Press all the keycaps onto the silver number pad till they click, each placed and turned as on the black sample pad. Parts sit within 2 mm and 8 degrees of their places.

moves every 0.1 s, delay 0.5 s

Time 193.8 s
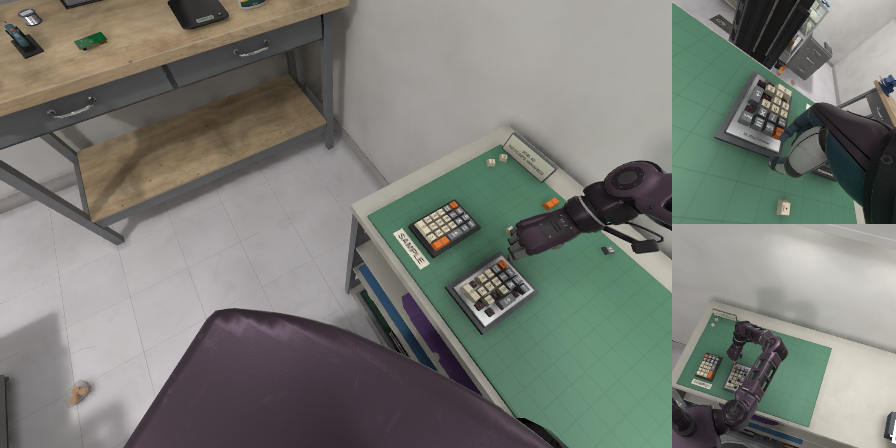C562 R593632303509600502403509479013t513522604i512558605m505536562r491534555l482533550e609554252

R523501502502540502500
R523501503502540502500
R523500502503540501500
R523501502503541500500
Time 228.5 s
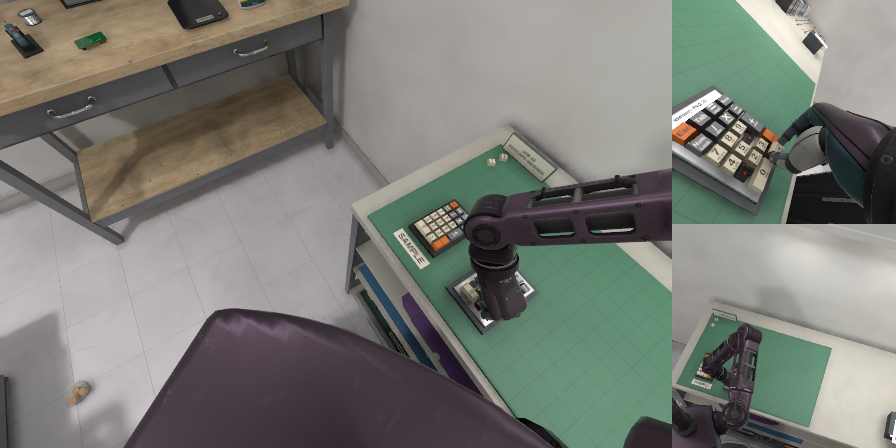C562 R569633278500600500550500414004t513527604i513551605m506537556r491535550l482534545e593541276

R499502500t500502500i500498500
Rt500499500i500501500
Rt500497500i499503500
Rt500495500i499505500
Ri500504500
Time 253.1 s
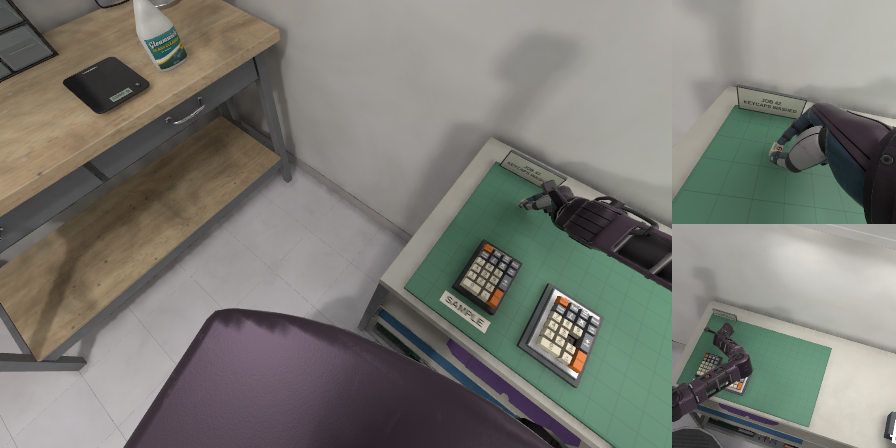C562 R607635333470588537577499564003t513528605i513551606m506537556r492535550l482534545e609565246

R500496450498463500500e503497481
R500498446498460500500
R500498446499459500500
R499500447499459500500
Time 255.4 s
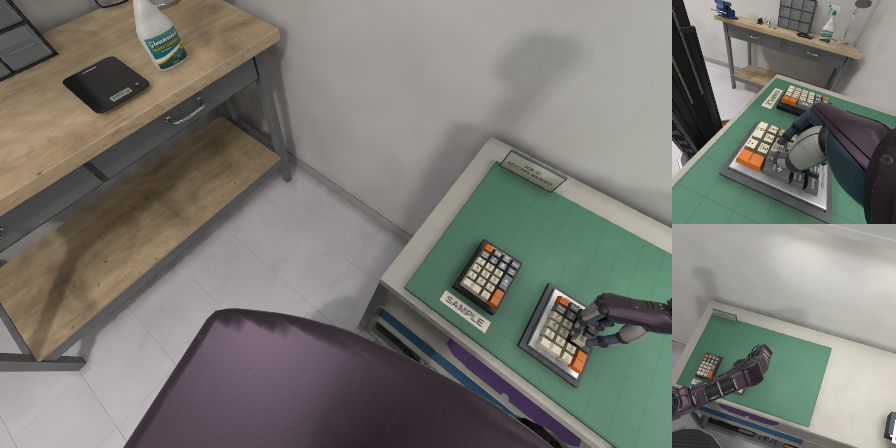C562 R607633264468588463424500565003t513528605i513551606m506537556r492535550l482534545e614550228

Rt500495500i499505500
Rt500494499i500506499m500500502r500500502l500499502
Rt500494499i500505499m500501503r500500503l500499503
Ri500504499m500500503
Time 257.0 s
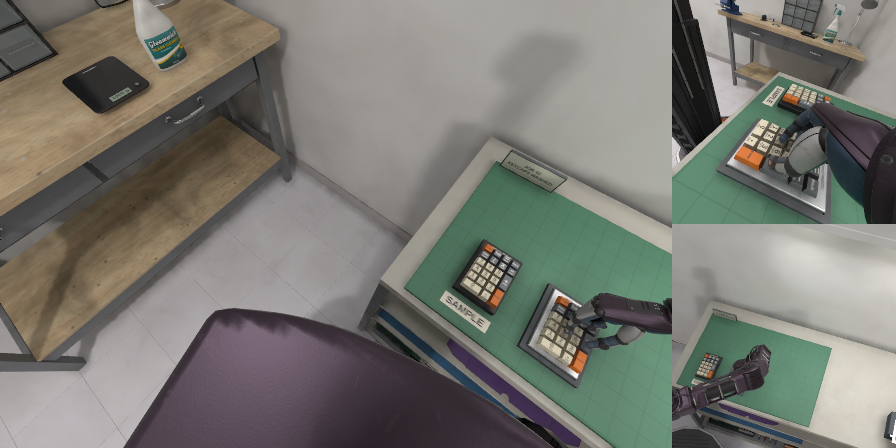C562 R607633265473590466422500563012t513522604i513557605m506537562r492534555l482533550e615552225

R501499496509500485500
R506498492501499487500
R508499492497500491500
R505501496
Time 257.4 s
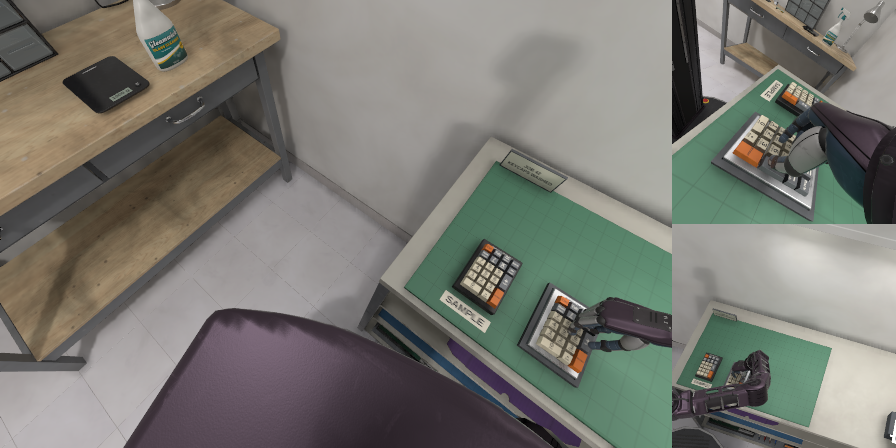C562 R607632264488598486422500563012t513522604i513557605m506537562r492534556l482533550e613552210

R501504499499500499500
R499506500
R499508500
R499508500
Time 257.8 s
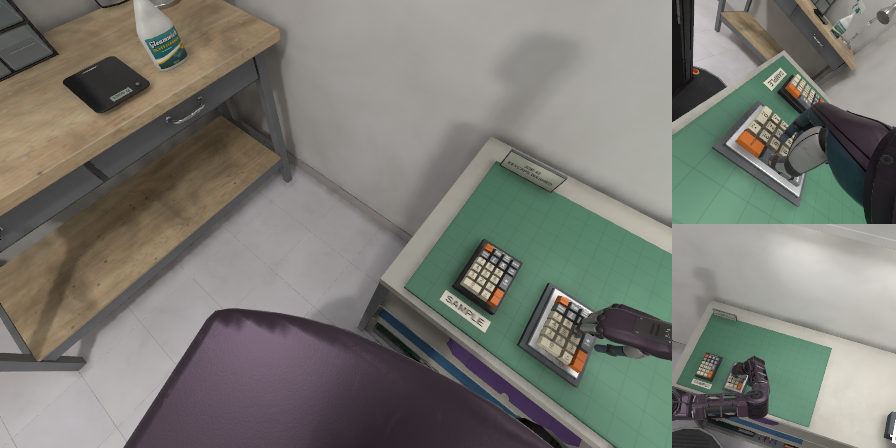C562 R609632263505600495423507563012t513522604i513557605m506537562r492534556l482533550e611552199

R499508500
R500507499i500503501
Ri500505502
Ri499506503
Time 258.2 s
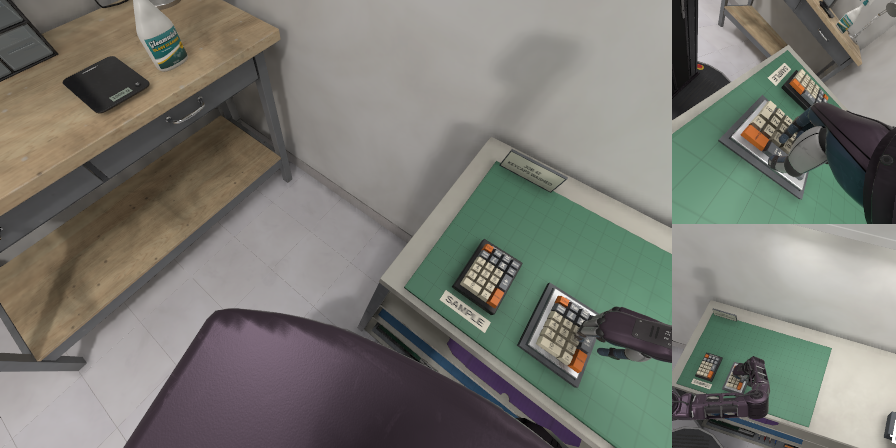C562 R611634262509599493423511563011t513522604i513555605m506537562r492534556l482533550e611552199

Ri499507503
R501505498i499508503
R501497498498500499500t500499500i499509502
R500489499t500495500i499514501
R498486504t500483500i500527499
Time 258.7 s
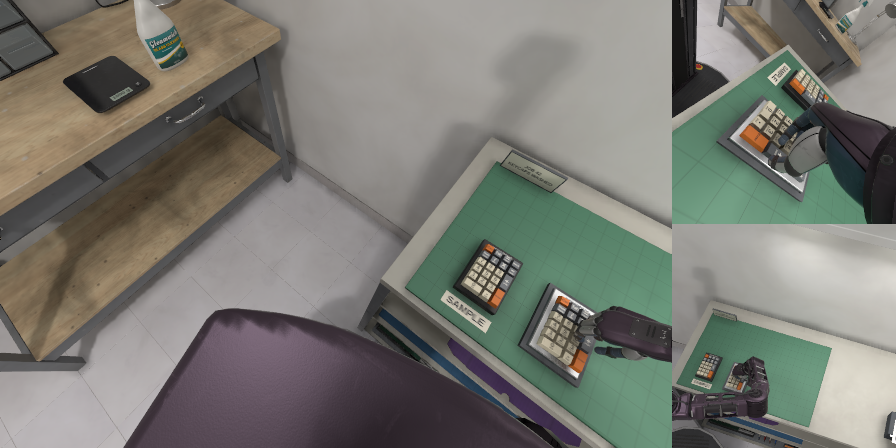C562 R611634262509599494423511563010t513522604i513553604m506537562r492534556l482533550e612552200

R496486509501500500500t500473500i501528498
R494486515501500501500t500473499i501523497
R494484520502500502500t500481498i501510498
R493482524502500503500i500502499
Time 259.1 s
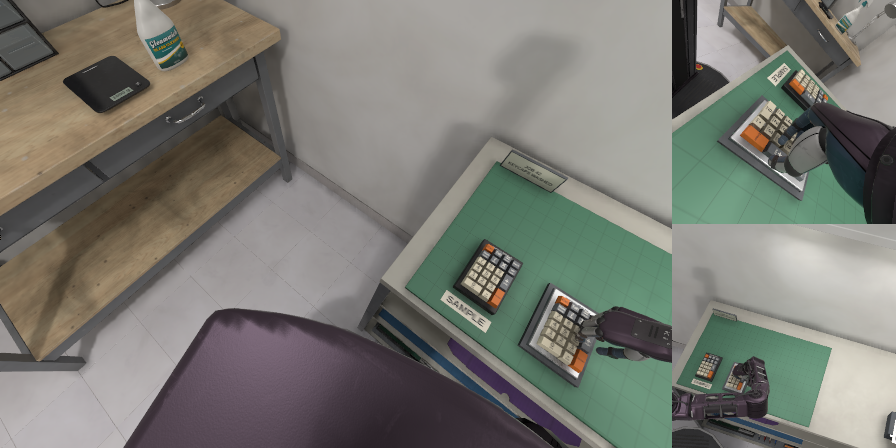C562 R611633262509599493423511563011t513522604i513555606m506537562r492534556l482533550e611552199

R493482524502500503500
R493483523502500502500
R493482524502500502500
R493482524502500502500
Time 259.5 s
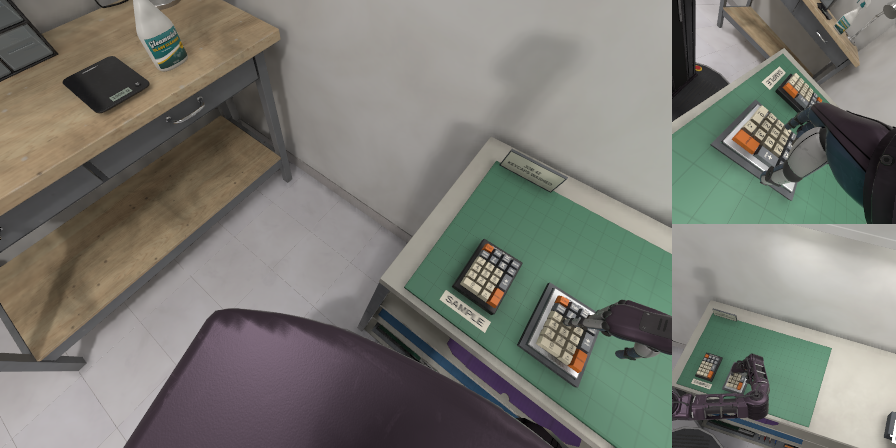C562 R610628264509599493423511563051t513498605i513587605m506537562r492534556l482533550e611552198

R493482524502500503500
R494482523502500503500
R494483522502500502500
R494486518502500501500
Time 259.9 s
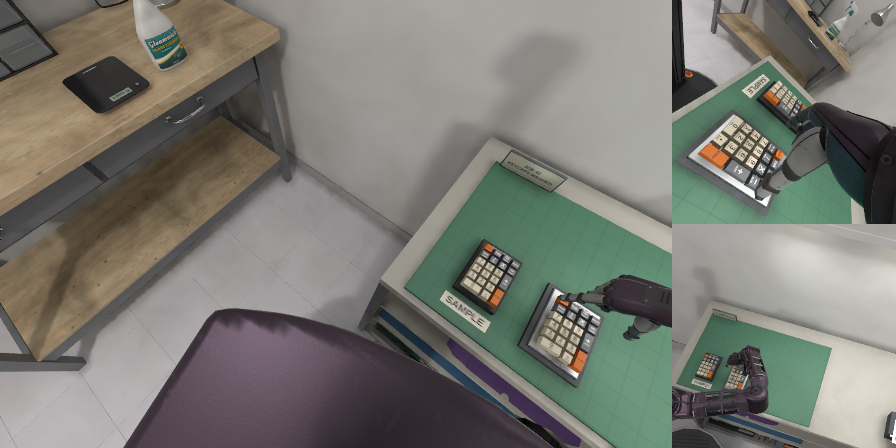C562 R608623272505600495423507563061t513489603i513589604m506537562r492534556l482533550e612550203

R495490513501500501500
R497495507
hold
hold
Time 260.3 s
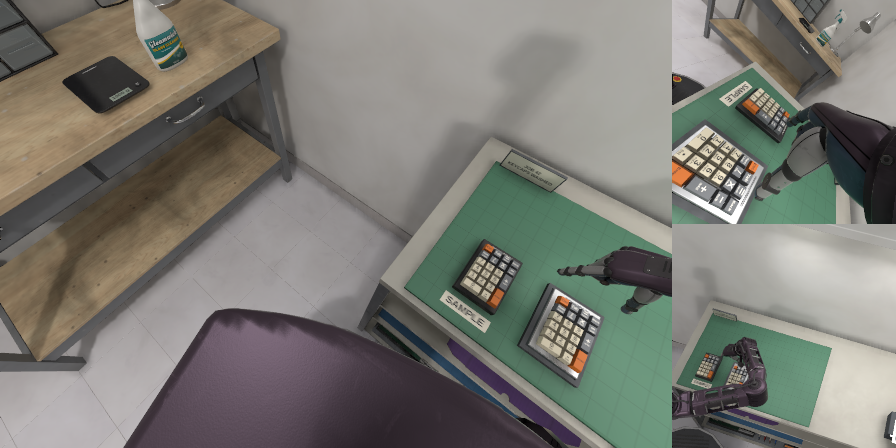C562 R605615282502600498422502563061t513489603i513589604m506537562r492534556l482533550e613549209

hold
hold
hold
hold
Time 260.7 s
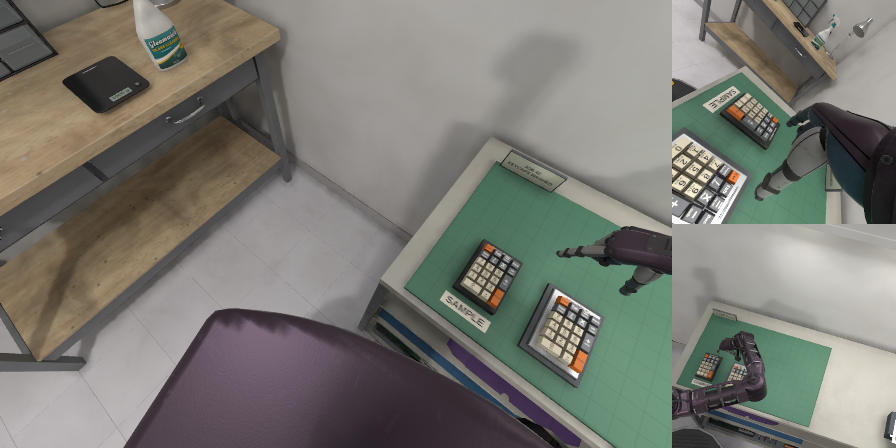C562 R604611288500600500422500563061t513489603i513589604m506537562r492534556l482533550e614547213

hold
hold
hold
hold
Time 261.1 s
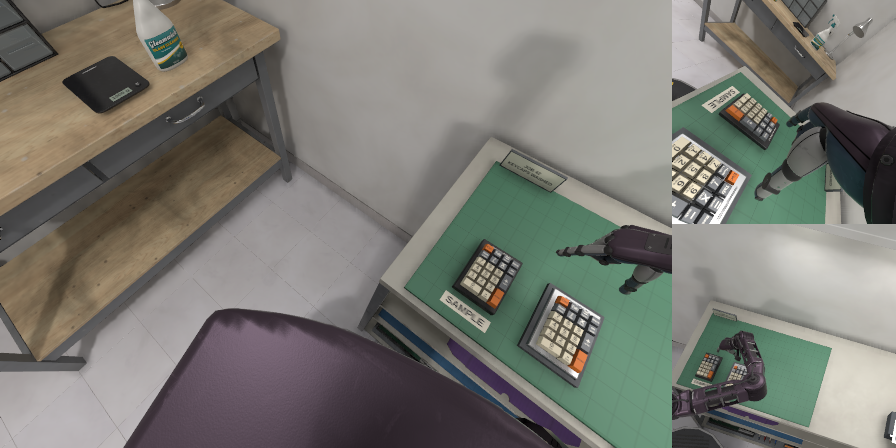C562 R604611288500600500422500563061t513489603i513589604m506537562r492534556l482533550e614547213

hold
hold
hold
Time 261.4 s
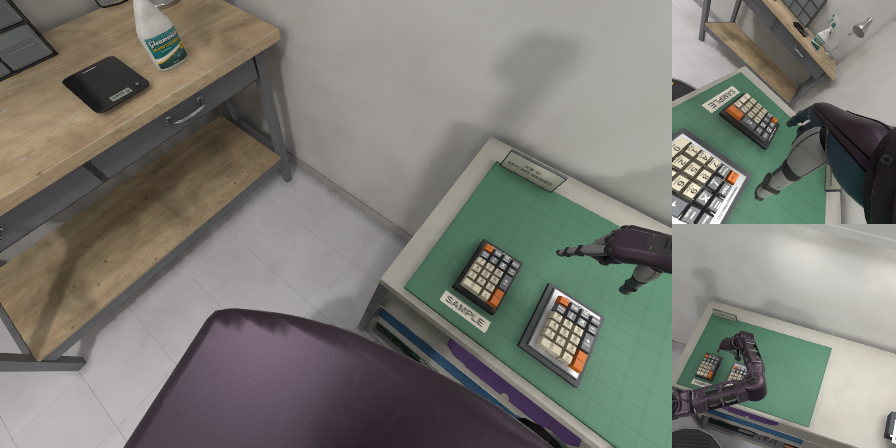C562 R603611288500600500422500563061t513489603i513589604m506537562r492534556l482533550e614547213

hold
hold
hold
hold
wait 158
done
